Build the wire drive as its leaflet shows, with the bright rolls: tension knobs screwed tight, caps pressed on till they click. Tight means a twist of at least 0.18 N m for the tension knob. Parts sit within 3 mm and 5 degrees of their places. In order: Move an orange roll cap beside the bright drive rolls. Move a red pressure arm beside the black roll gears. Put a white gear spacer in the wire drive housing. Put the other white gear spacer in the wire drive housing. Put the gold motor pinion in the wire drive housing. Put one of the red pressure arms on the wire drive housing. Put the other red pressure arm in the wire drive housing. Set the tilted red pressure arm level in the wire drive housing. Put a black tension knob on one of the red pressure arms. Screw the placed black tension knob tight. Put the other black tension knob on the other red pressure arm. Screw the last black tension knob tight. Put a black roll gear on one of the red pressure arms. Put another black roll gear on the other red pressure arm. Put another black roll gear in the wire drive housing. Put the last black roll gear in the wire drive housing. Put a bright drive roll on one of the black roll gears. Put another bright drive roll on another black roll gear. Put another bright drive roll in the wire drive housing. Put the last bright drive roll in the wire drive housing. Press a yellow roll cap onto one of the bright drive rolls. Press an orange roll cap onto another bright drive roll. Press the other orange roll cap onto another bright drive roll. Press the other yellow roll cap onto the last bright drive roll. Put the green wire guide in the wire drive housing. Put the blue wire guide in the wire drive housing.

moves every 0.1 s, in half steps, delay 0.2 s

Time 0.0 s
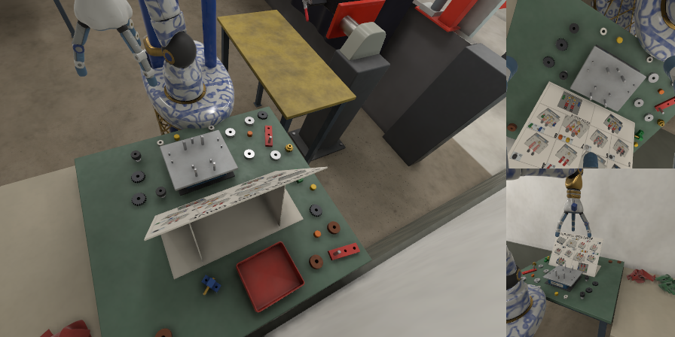C558 R439588365500600500590500543142t500418647i571541647m429541647e428545443

hold
R500494500
R500480500e500482500
R500464500e500464500
R500454500e501456498
R500452500e503458499
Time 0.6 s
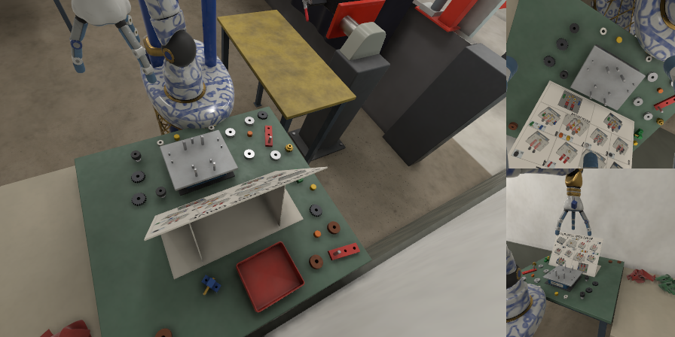C558 R439584365500600500590500543142t500418647i571541647m429541647e428541443

R500456500e501458498
R500468500e497458501
R500484500e496472502
hold
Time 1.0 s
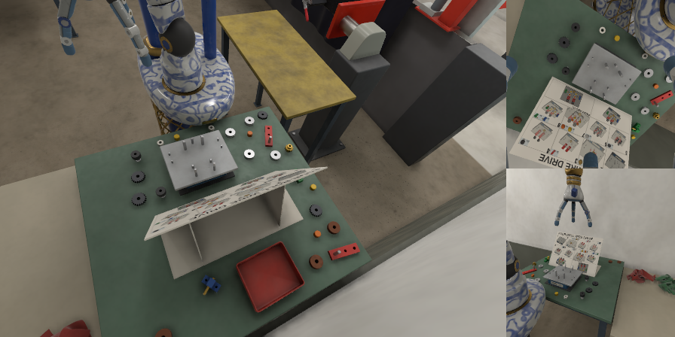C558 R439575365500600500590500543142t500418647i571541647m429541647e428534443

hold
hold
hold
hold
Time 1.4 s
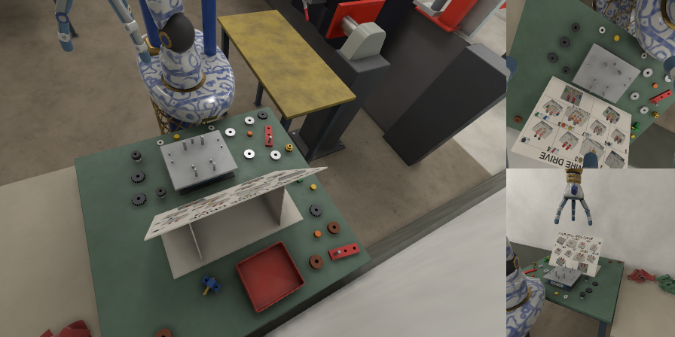C558 R439574365500600500590500543142t500418647i571541647m429541647e428530444

B505507499
B514518497
B522526496
B523528496
B517521497
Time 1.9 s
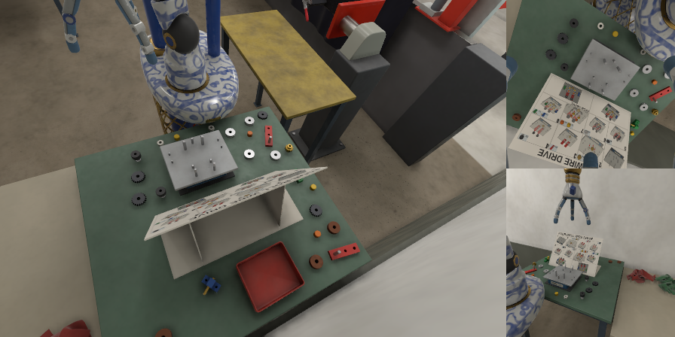C558 R444574363500600500590500543142t500418647i571541647m429541647e432530443

B508510499
hold
hold
hold
